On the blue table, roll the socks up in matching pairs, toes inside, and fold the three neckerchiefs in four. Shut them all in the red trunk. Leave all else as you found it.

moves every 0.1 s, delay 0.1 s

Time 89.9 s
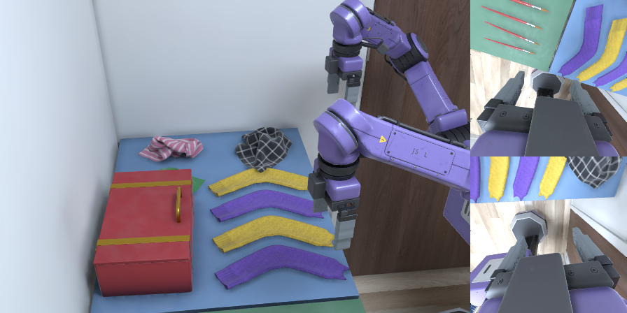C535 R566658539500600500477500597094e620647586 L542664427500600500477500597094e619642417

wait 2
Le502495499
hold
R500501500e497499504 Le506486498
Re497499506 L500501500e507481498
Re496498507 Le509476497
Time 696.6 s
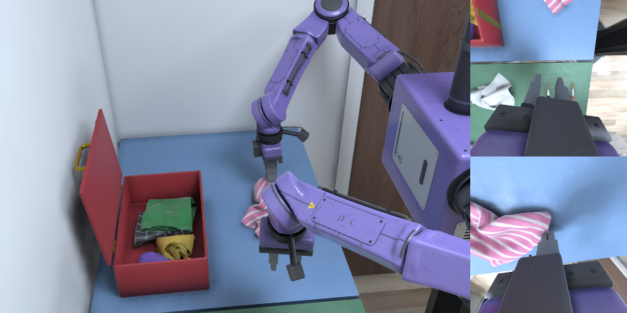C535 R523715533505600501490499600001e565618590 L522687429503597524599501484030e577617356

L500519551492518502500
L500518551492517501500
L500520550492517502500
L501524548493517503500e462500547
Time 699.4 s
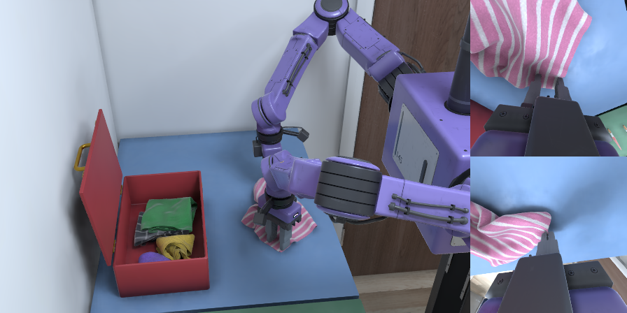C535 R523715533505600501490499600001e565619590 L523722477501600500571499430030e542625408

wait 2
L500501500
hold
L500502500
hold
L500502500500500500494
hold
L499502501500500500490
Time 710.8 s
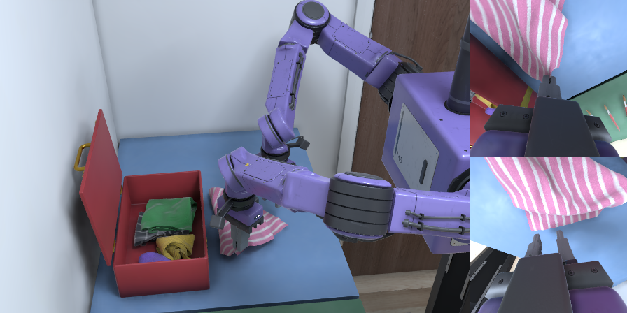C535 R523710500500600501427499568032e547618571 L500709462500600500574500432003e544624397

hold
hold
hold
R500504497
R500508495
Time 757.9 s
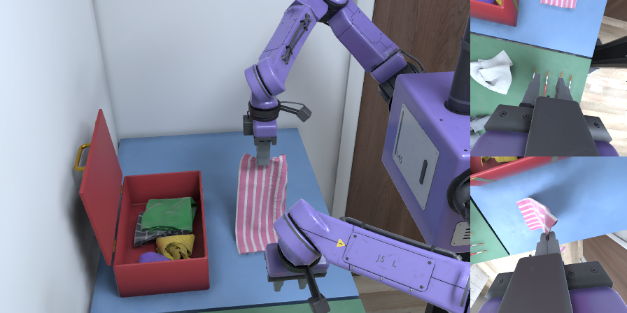C535 R514671494500600505496495600004e556599562 L522678407496593538600500510034e596624345

R494461489500498500500e503491488
R491463493500498501500
R488466499499498502500
R485467504498498503500
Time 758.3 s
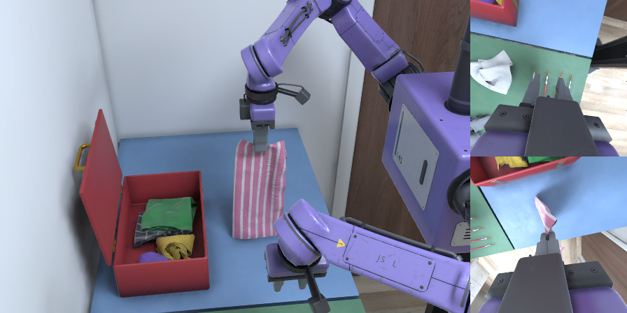C535 R512660491499600505494495600004e556596560 L522678407496593538600500510034e596624345

R483468506497498503500
R482469507497498503500
R482469507498498503500e502499501
R483469506498498503500e501499500
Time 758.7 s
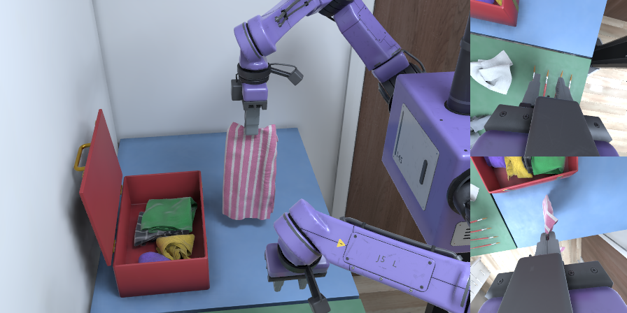C535 R507650493496600501492498600004e558595560 L522678407496593538600500510034e596624345

R483469506498498503500e500499498
R480470506e499498494
R476471506499500502500e497498489
R473472505e494498485
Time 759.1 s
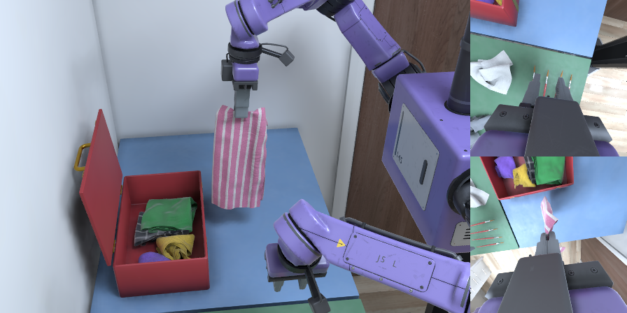C535 R500639495493600499490500599004e558594558 L522678407496593538600500510034e596624345

R473474505500500502500e494499484
R481481503
hold
R497496501
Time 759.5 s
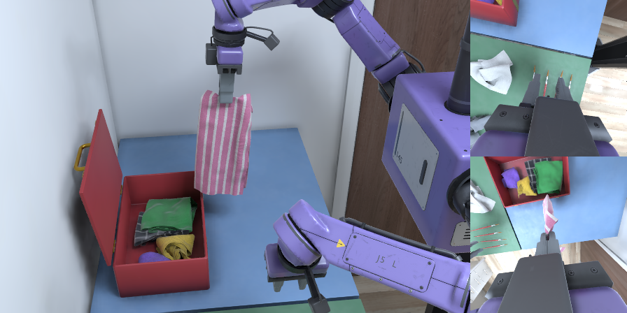C535 R493632496492600499490500599004e557594554 L521678407496593538600500510034e596624345

hold
hold
hold
hold
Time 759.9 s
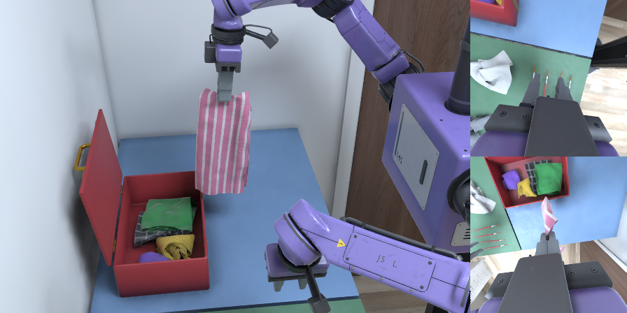C535 R493632496491600499490500600004e557594554 L522678407496593538600500510034e596624345

R500500500
hold
hold
hold
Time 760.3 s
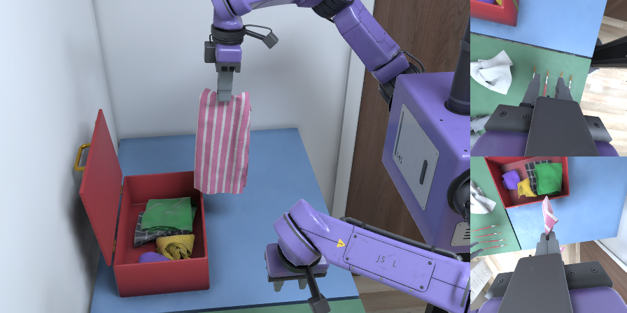C535 R493632496491600499490500600004e557594554 L522678407496593538600500510034e596624345

hold
hold
hold
hold
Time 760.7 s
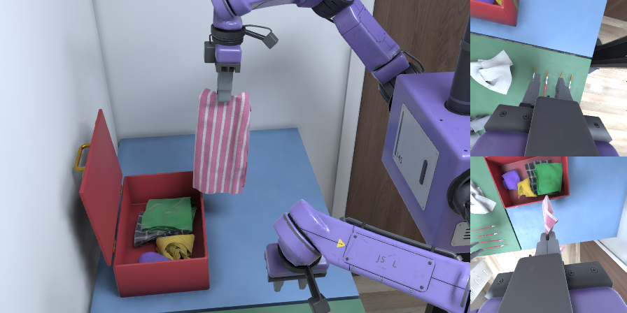C535 R493632496491600499490500600004e557594554 L522678407496593538600500510034e596624345

hold
hold
hold
hold
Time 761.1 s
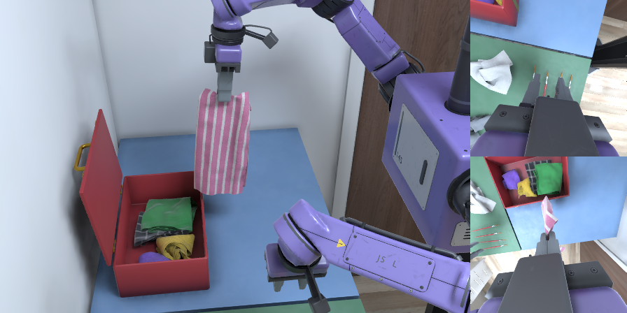C535 R493632496491600499490500600004e557594554 L522678407496593538600500510034e596624345

hold
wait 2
R492496496500499501500
R484492491500497502500
R477488487500496503500
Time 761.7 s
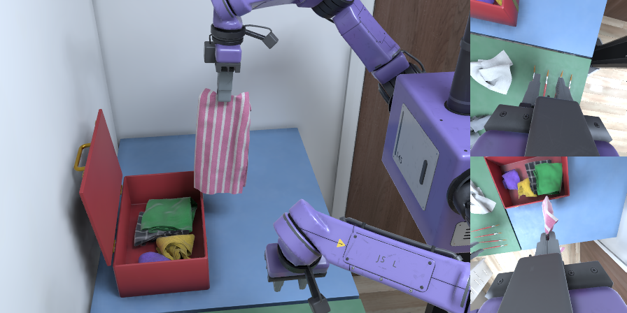C535 R492632496491600499490500599004e556594552 L522678407496593538600500510034e596624345

R474488485500495503500
R471491484500496504500
R469495484500496504500
R466498483500496505500
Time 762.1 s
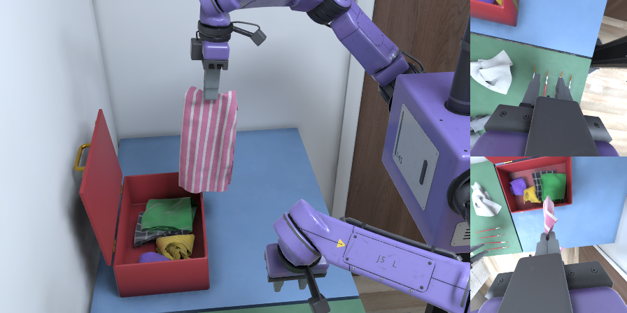C535 R484628491489599498485500599004e553595545 L522678407496593538600500510034e596624345

R465499482500497505500
R464499482500497505500
R466501482501497505500
R474508486
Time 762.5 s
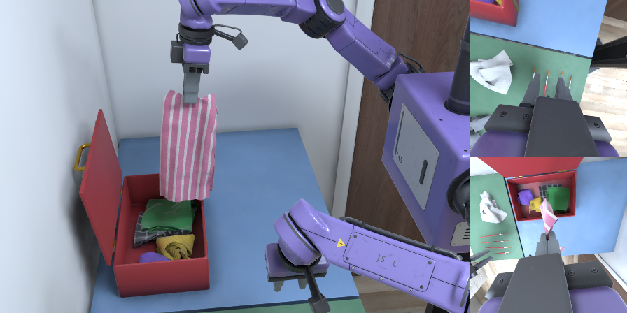C535 R472628485484599498482499598004e546601529 L522678407496593538600500510034e596624345

R482515489501499501500
R489521492
R492523494500500499500
R492524495500500498500
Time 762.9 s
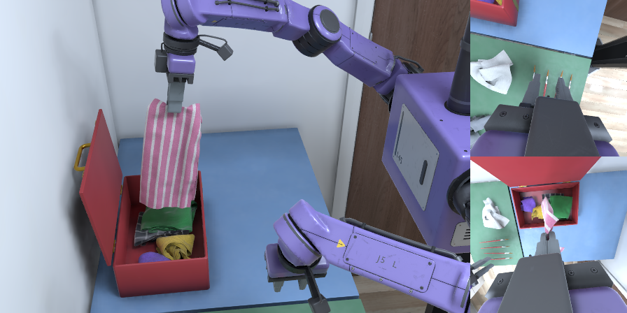C535 R466632482483598499480498598004e544606523 L522678407496593538600500510034e596624345

R493524495
R494522496500500498500e492514497
R495519497e493511500
R496517499500499498500e494510501
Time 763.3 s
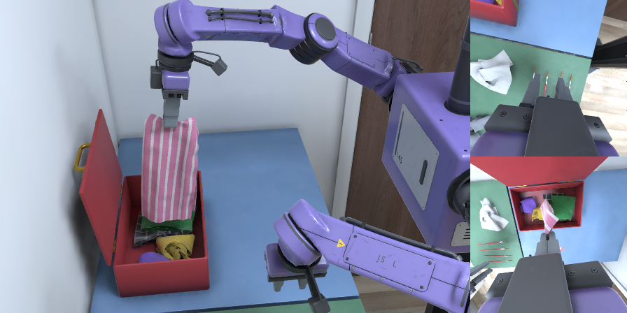C535 R464640480485599499480498598004e541610522 L522678407496593538600500510034e596624345

R496515500e496507500
R497515500e495506499
R497515500500500499500e496506499
R498511499e496506500
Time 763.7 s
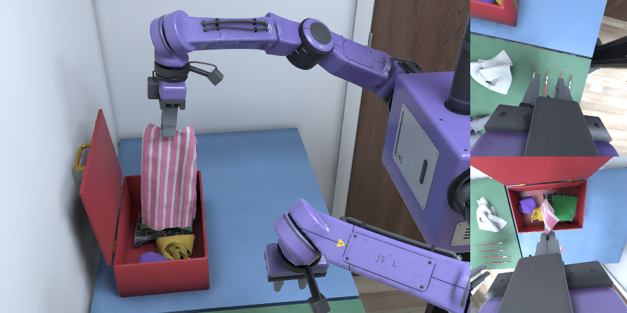C535 R463645480486599499480499598004e540613522 L522678407496593538600500510034e596624345

Re498503499
hold
hold
hold
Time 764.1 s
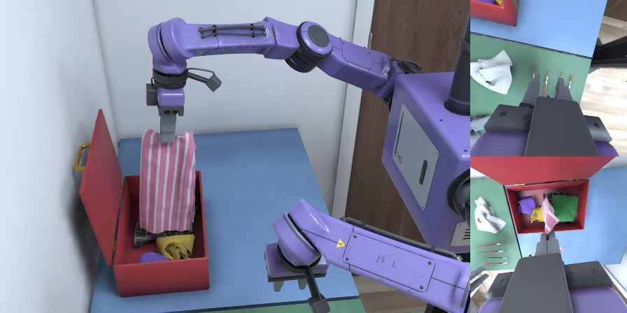C535 R462647480487599498480499598004e540614522 L522678407496593538600500510034e596624345

hold
hold
hold
hold
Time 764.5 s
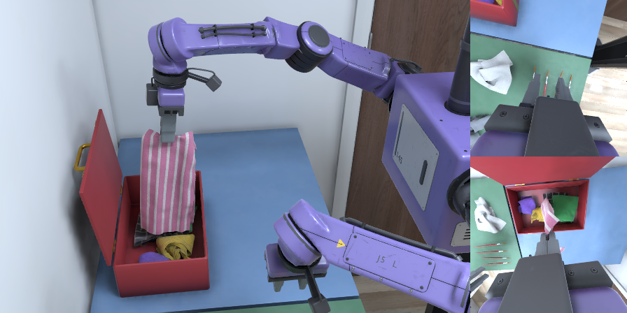C535 R462647480487599499480499598004e540614522 L522678407496593538600500510034e596624345

hold
R499505502500500499500
R497511503500501499500
R496516504500501498500
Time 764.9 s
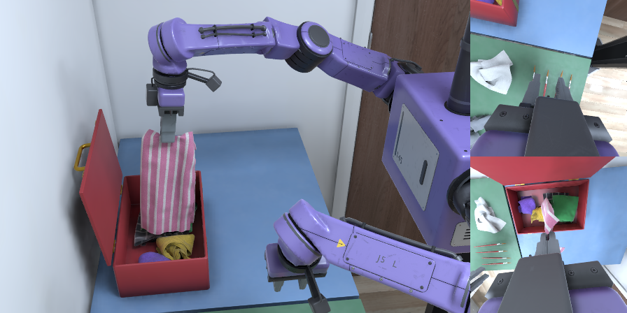C535 R462648480487599499480499598004e539614522 L522678407496593538600500510034e596624345

R495518505500502498500
R495518508
R495518512
R495517515500501499500
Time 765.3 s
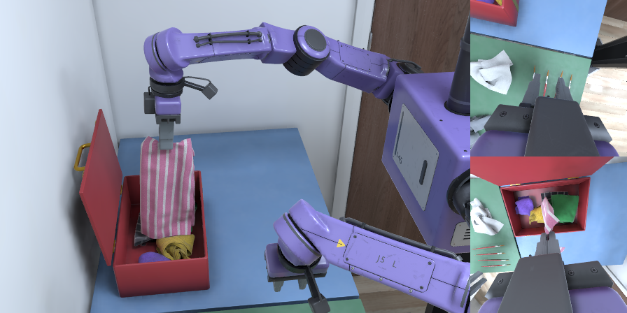C535 R460654482489599499482499598004e538616523 L521678407496593538600500510034e596624345

R494518516500501498500
R494518517
R493518517500501498500
R494518518501501499500
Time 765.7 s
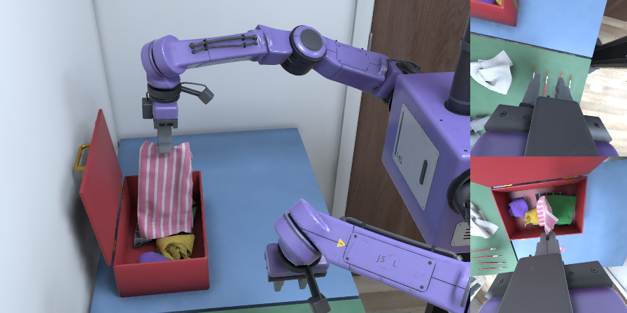C535 R458660487491600499483500599004e537618527 L522678407496593538600500510034e596624345

R495519519503501499500
R495520520504502500500
R495520519504502500500
R495520520504502500500
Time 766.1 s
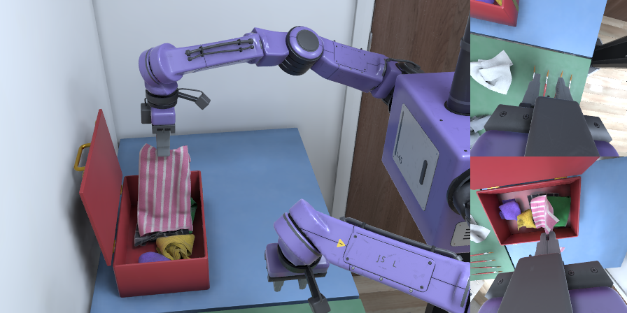C535 R457666493491600502485496599004e536619530 L522678407496593538600500510034e596624345

R495520520504502500500
R495520521504502499500
R495520520504502500500
R496519519504502500500
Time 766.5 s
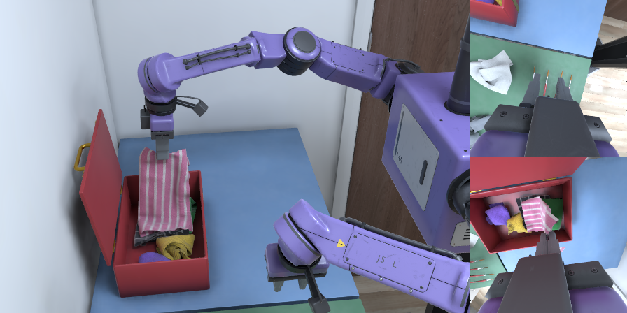C535 R455672500492599506487493599004e535621532 L522678407496593538600500510034e596624345

R496519518504502501500
R497518518504502501500e497506511
R497518517504501501500
R497518517504501501500
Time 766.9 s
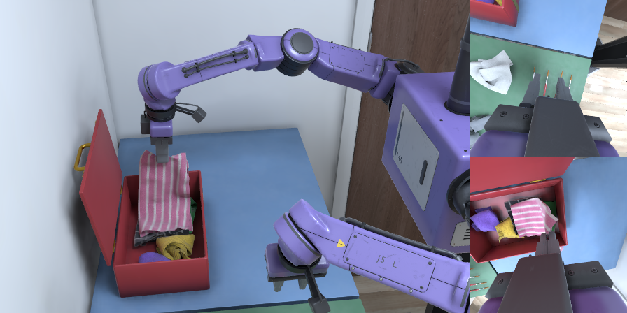C535 R454679505491599511489488599004e534623536 L522678407496593538600500510034e596624345

R496517517504502502500
R496518517504502502500
R497517516503502502500
R498512512
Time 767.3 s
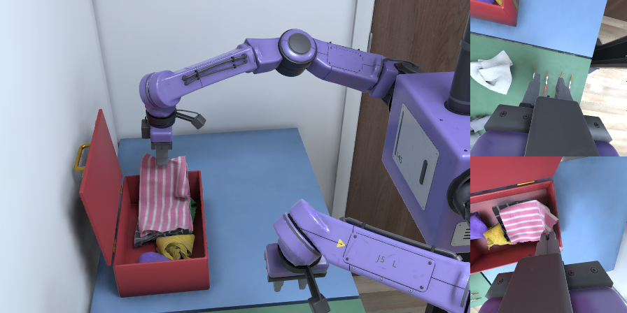C535 R453684511490598515491484598004e534624538 L522678407496593538600500510034e596624345

R499507507
R499502503501500500500
hold
hold
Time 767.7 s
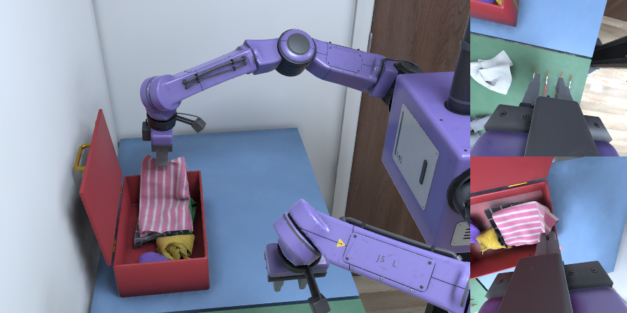C535 R452686513490598516492483598004e534625539 L522678407496593538600500510034e596624345

hold
R501502493503501501500
R502504486506501503500
R503507480509501504500
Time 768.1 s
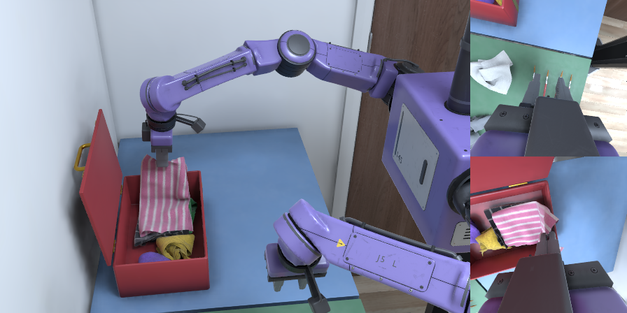C535 R452687511489598519492480598004e534625537 L522678408496593538600500510034e596624345

R503507478511501504500
R503509477511501504500
R503511477510501505500
R503513477509501505500
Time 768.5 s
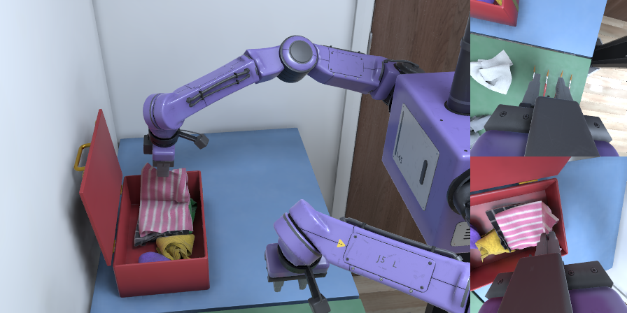C535 R453689504485594530495469595004e534625529 L522678407496593538600500510034e596624345

R503513477509501506500
R503513476509501505500
R502514476509502505500
R502515478507501505500
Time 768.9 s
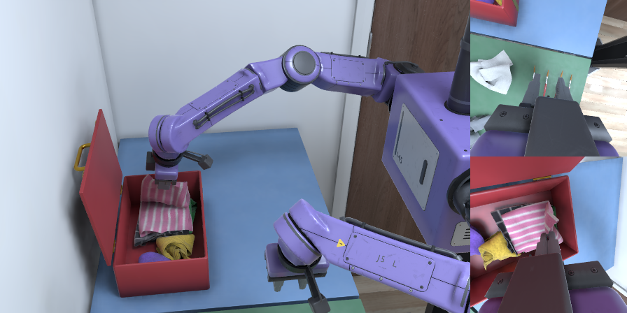C535 R454694496480590539498460591004e534629520 L522678407496593538600500510034e596624345

R501516480505501505500
R501517482503501505500
R501517483503501504500
R501518484503501504500
